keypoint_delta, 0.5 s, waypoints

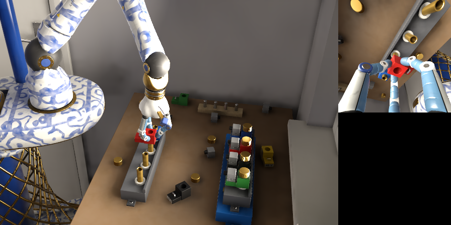R -54 821 1044, -7 100 2, -98 -7 16, 27, tips 0 -15 145, 21 11 145, -23 12 146. Base. Camera 1758, 0 58 82, 100 0 0

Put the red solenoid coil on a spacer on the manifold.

R500530500486500502515502497t500509496i480493491m521491490 B500500500
